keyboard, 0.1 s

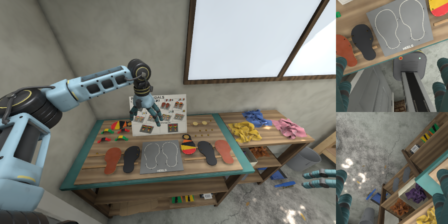R 499 418 121, 1 100 4, -74 -2 67, 112, tips 19 -66 131, 19 66 131, -19 66 131, -19 -66 131. L -100 369 414, 0 100 0, 96 0 -28, 112, tips 19 66 131, 19 -66 131, -19 -66 131, -19 66 131. Base. Head 16 39. Camera 1586, 0 62 78, 100 0 0

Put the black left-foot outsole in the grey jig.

R> a6 f27 s4 i1 e6
